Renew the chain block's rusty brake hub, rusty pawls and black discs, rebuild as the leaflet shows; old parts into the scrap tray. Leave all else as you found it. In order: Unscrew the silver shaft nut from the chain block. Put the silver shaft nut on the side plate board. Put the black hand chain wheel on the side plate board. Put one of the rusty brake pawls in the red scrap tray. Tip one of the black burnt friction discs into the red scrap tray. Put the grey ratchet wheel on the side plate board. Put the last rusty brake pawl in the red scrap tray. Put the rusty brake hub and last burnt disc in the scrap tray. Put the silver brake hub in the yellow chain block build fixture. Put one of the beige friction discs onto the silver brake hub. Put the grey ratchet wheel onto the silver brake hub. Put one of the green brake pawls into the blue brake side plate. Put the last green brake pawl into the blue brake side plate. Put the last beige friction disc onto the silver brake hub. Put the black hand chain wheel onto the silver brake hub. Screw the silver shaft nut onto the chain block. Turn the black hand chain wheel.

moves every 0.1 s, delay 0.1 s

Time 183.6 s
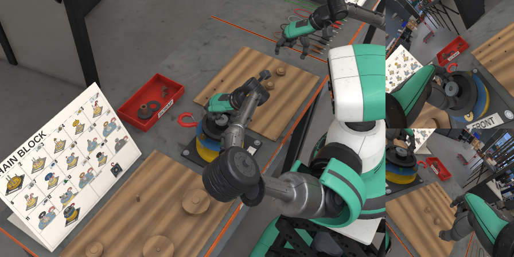C551 R582739525500600500403500525047t515504624i515589626m507543574r490540566l479539559e680729534 L522756467501600500587499451043t515483625i524425625m506424625r490460565l479461560e519688374

L499499499499443501500e519484554
L499499499499450501500
L500499500499461501500
L500500500500479500500
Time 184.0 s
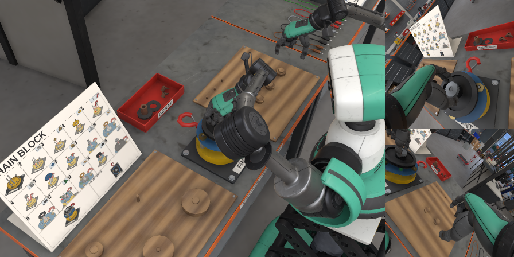C551 R582739525500600500403500525047t515504624i515589626m507543574r490540566l479539559e680729534 L522756467500600500597500526043t515482625i524425625m506424625r490460566l479461560e525681395

L500500499500493500500
hold
L500499499
hold
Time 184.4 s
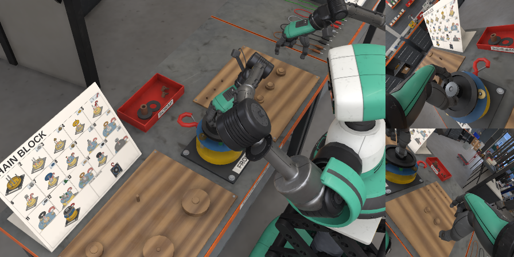C551 R582739525500600500403500525047t515504624i515589626m507543574r490540566l479539559e680729534 L522756467500600500590500544043t515482625i524425625m506424625r490460566l479461560e526681399

hold
Lt500495500i499505500m500505500
Lt500494500
Lt500494500i500505500m500505500
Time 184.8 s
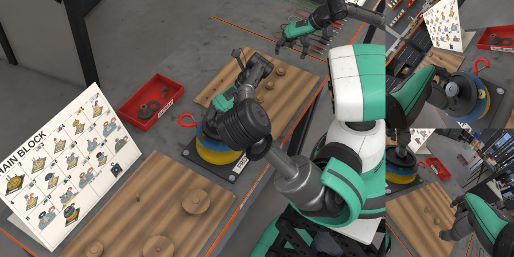C551 R582739525500600500403500525047t515504624i515589626m507543574r490540566l479539559e680729534 L522756467500600500590500543041t515481625i524426625m506425625r490460566l479461560e526681399

Lt500500499i500505500m500505500
Lt500497499i500501500m500501500
Lt500489498i499504499m500503499r500500498l500499499
Lt501482496i499506498m500506497r500500497l501500497
Lt502479495i499508498m500507497
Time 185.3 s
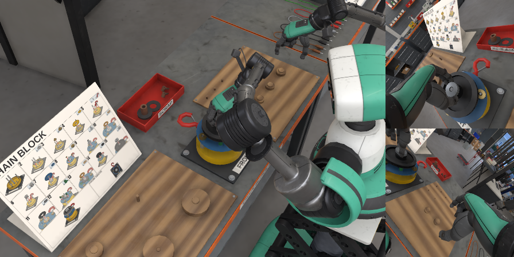C551 R582739525500600500403500525047t515504624i515589626m507543574r490540566l479539559e680729534 L522756467500600500590500543035t515480625i524430626m506430626r490459566l479461559e526681399

L500500500500508500500r500500497l501500497
L500500500500528500500t501481496m500508498r500500497e495499479
L500500501500546500500t501482496r500500497l500500498
L500500501500555500500r500500497l500500498
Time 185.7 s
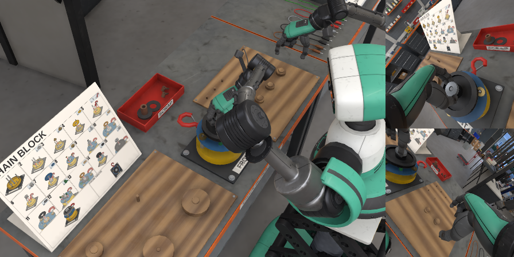C551 R582739526500600500403500525047t515504624i515589626m507543574r490540566l479539559e680729534 L522756467500600500596500529033t515478624i524430625m506430625r490460562l479461556e526681396

L501500501500556500500e483516448
L501500501500556500500t502482496i499509498r500499497l500499498
L501501501500557500500e485528448
L501501500500557500500
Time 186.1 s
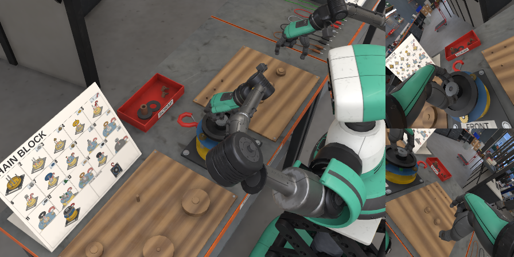C551 R582739525500600500403500525047t515504624i515589626m507543574r490540566l479539559e680730534 L522756467500600500589500455033t515477624i524430625m506430625r490460559l479461553e519687376

L502501500500556500500i499508498r499499498l500499499
L502501500500553500500
L502501500500551500500
L502501499500551499500r500499499l500499499
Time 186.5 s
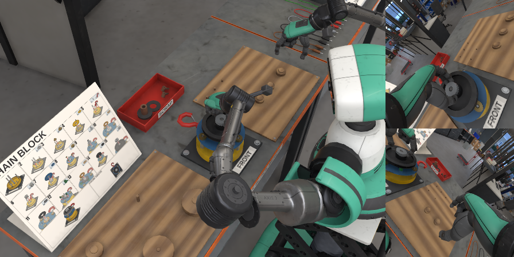C551 R582739525500600500403500525047t515504624i515589626m507543574r490540566l479539559e680729534 L522756467500600500533500406033t514477624i523430625m506430625r490458557l478459552e514700361

L502501499499552499500
L502501499499554499500
L502500499499556499500
L502500499499557499500e489514537
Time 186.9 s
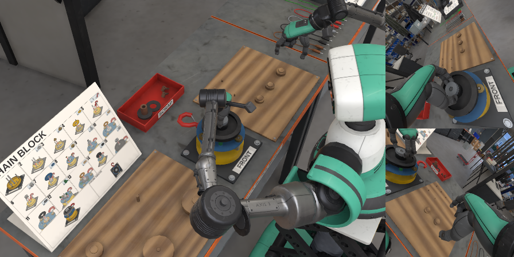C551 R582739525500600500403500525047t515504624i515589626m507543574r490540566l479539559e680729534 L522756467499600500464500407033t515477624i524430625m506430625r490457556l478458551e510711362

L502500499499558499500
L502500499500558500500e494505549
L501500499499557500500
L501500499499557500500e502501553
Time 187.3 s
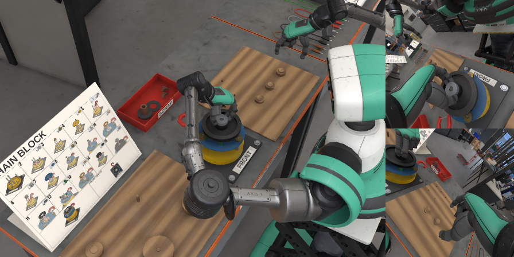C551 R582739526500600500403500525047t515504624i515589626m507543574r490540566l479539559e680729534 L522756467500600501409500459033t515478624i523430625m506430625r490457556l478458551e506716378

L501500499499557500500
L501499499499552500500
L501499499498545501500e509498537
L501499499499529501500
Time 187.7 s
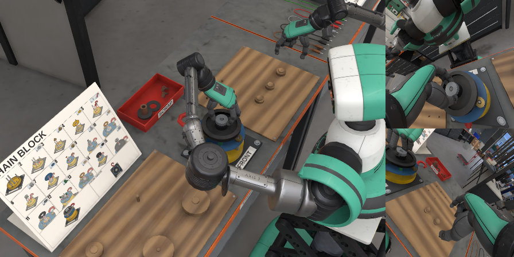C551 R582739526500600500403500525047t515504624i515589626m507543574r490540566l479539559e680729534 L522756467501600501406500533033t516478625i524430625m506430625r490457556l478458551e507717397

L501499499499513501500
hold
hold
hold
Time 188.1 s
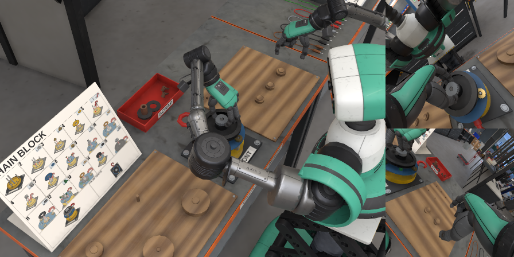C551 R582739525500600500403500525047t515504624i515589626m507543574r490540566l479539559e680729534 L522756467501600501417500556033t516478625i524430625m506430625r490457556l478458551e509716403

L500499499499498501500t500489498i499505499m500505498
L501499498499495501500t500498500i500501500m500501500
L501499498500485501500t500501500i500499500m500499500
L501499499500474500500t501501500i500498500m500498500
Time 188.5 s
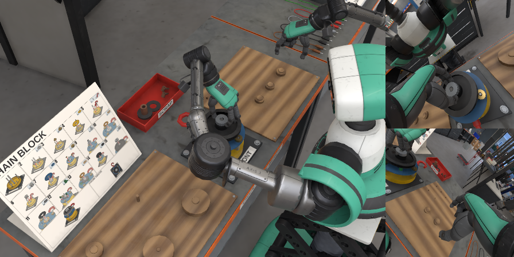C551 R582739526500600500403500525047t515504624i515589626m507543574r490540566l479539559e680729534 L522756467500600500415500552035t515480625i524430625m506430625r490457556l478458551e508716403

L500500499500460500500t501501500i500497500m500497500e493500467
L501500499500448500500t501501500i500497500m500497500
L501499499500442500500t501503500i500497500m500497500e495496446
L501499499501440500500t500502500m500497500r500501502l500501501
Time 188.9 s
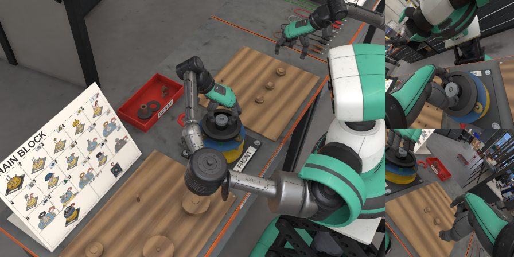C551 R582739526500600500403500525047t515504624i515589626m507543574r490540566l479539559e680729534 L523756467500600499400500497040t516482625i524427625m506427625r490457556l478458551e506716391

L501500500501440500500r500502502e503493444
L501500500501440500500t499499500i500499500r500502506l501502505
L501499501501440500500l500501504e511487455
L501499501501441500500l500501503
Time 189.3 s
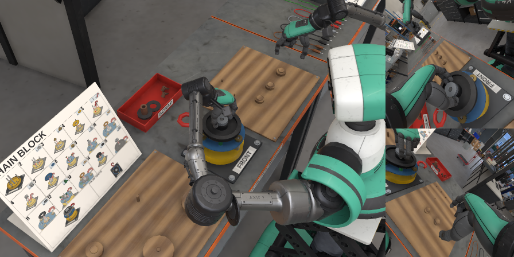C551 R582739525500600500403500525047t515504624i515589626m507543574r490540566l479539559e680729534 L523756467500600499434499425044t516483625i524425625m506424625r490460560l478460554e507714370

L501499501502444500500r500500502l500500502e516475473
L500500501502448500500r500500502
L500499501501450500500r500500502l501500502e514470495
L500498501501450501500r500500502
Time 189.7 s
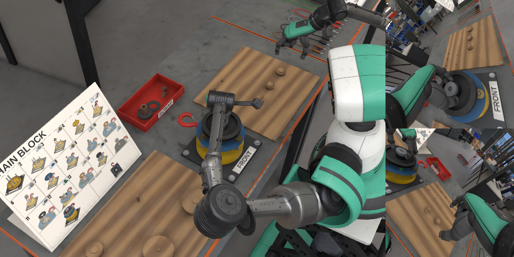C551 R582739525500600500403500525047t515504624i515589626m507543574r490540566l479539559e680730534 L523756467501600500502500400043t515482625i524425625m506424625r490460563l478460557e512706359

L500499501500449501500r500500502l500500502
L500499501500446501500r500500502l500500502e512464530
L499499502500443501500
L499499502501441501500e519462551
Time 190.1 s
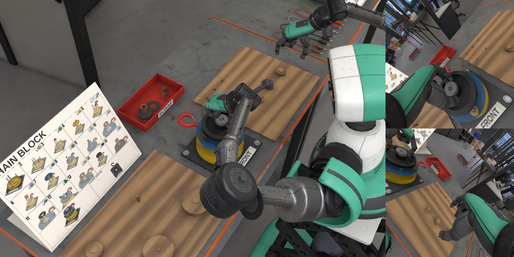C551 R582739525500600500403500525047t515504624i515589626m507543574r490540566l479539559e680729534 L523756467501600500567499426043t515482625i524425625m506424625r490460566l478461559e516694365

L499499501500440501500
L498499499500440501500e522475557
L499499499499443501500
L499499499499449501500
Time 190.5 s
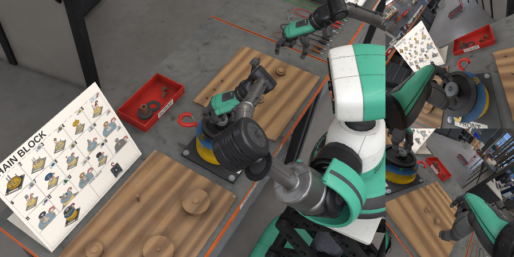C551 R582739525500600500403500525047t515504624i515589626m507543574r490540566l479539559e680729534 L522756468501600501600499498043t515482625i524425625m506424625r490460566l478461560e523682385

L499499499499459501500
L499499499500476501500
hold
hold
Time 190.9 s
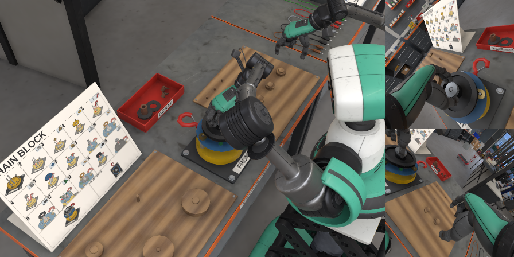C551 R582739526500600500403500525047t515504624i515589626m507543574r490540566l479539559e680729534 L521756467500600500590500544043t515482625i524425625m506424625r490460566l478461560e528680399

hold
hold
Lt500495499i500503500m500504500
Lt500494499i500504500m500505500
Li500504500m500505500
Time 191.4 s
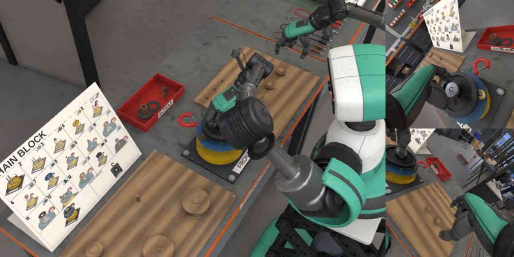C551 R582739525500600500403500525047t515504624i515589626m507543574r490540566l479539559e680729534 L522756467500600500590500544042t515482625i524425625m506425625r490460566l478461560e528680399

Lt499500500i500504500m500505500
Li500504500m500501500
Li500505500
Lt500494499i500501500m500503499
Lt501487498i499503499m500506498r500500497l501500498
Lt501486498m500506498
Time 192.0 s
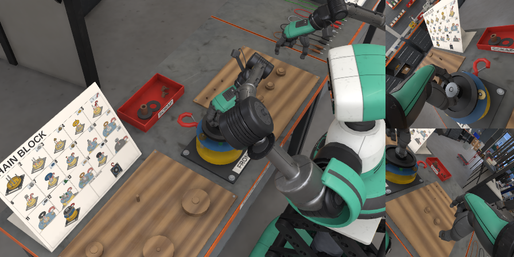C551 R582739525500600500403500525047t515504624i515589626m507543574r490540566l479539559e680729534 L521756467500600500590500544036t515481624i524431626m506430626r490460566l478461560e528680399

Lt501486498i499505499m500507498r500500497l501500497
L500500500500506500500i500506499r500500497e501497496
L501500501500526500500r500500497l501500498
L502500501500545500500r500500497l500500498
